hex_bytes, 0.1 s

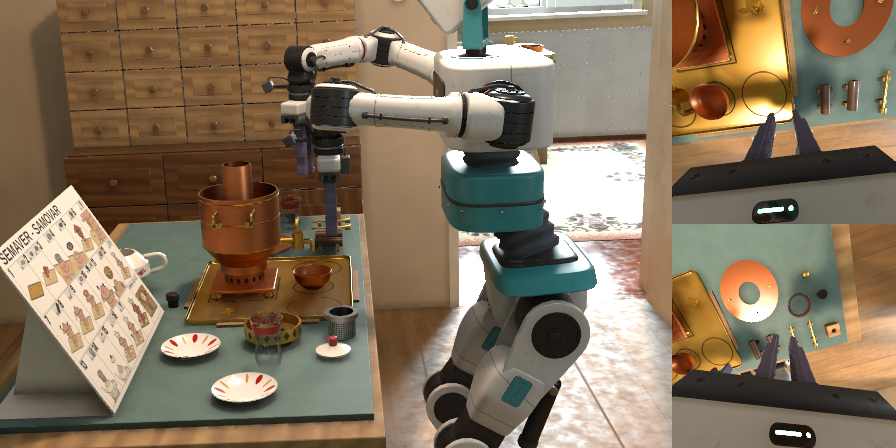R -94 493 2175, -1 100 0, 44 1 90, 19. L -34 580 1967, -1 100 -1, 0 1 100, 32. Base. Camera 675, -1 28 96, 100 4 0

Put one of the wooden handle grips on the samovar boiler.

8A98E88307FC7F8723DA381991D84A7F97F980CC02800800800
